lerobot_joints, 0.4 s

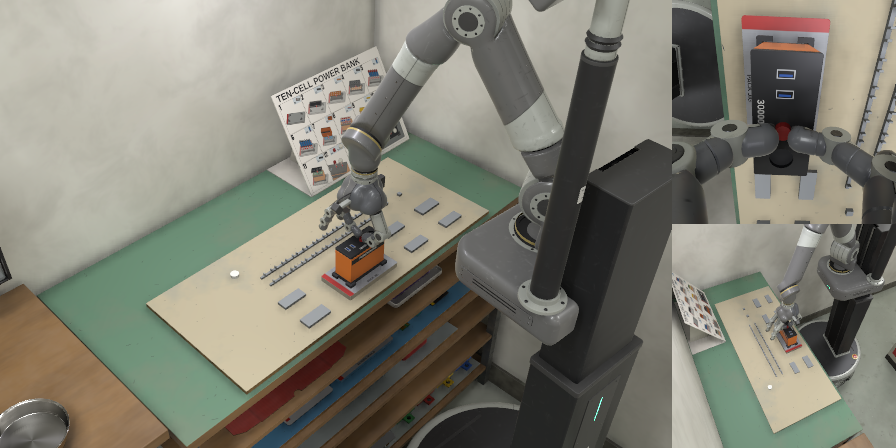R joints -28 24 -3 129 -3 31 6, 430 177 122, 0 2 -100, 99 10 0, 7, tips 0 -17 157, 30 100 174, 0 13 160, -30 100 174. Torso joints 859. Base. Camera -597 1073 1278, 61 -48 -63, -63 -78 0
{"j1.pos": -27.5, "j2.pos": 24.3, "j3.pos": -3.1, "j4.pos": 128.8, "j5.pos": -2.8, "j6.pos": 31.0, "j7.pos": 6.5, "grip.pos": 4, "thumb_x.pos": 0.0, "thumb_y.pos": -16.5, "thumb_z.pos": 157.5, "index_x.pos": 30.3, "index_y.pos": 100.4, "index_z.pos": 173.6, "middle_x.pos": 0.0, "middle_y.pos": 13.3, "middle_z.pos": 159.7, "ring_x.pos": -30.3, "ring_y.pos": 100.3, "ring_z.pos": 173.7, "t1.pos": 859.3, "forward.pos": 0.0, "left.pos": 0.0, "turn_left.pos": 0.0}

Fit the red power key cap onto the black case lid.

{"j1.pos": -27.3, "j2.pos": 25.2, "j3.pos": -3.0, "j4.pos": 128.6, "j5.pos": -2.5, "j6.pos": 30.2, "j7.pos": 6.5, "grip.pos": 0, "thumb_x.pos": 0.0, "thumb_y.pos": -8.6, "thumb_z.pos": 153.5, "index_x.pos": 30.3, "index_y.pos": 98.9, "index_z.pos": 174.1, "middle_x.pos": 0.0, "middle_y.pos": 0.7, "middle_z.pos": 153.7, "ring_x.pos": -30.3, "ring_y.pos": 98.8, "ring_z.pos": 174.2, "t1.pos": 859.1, "forward.pos": 0.0, "left.pos": 0.1, "turn_left.pos": 0.0}
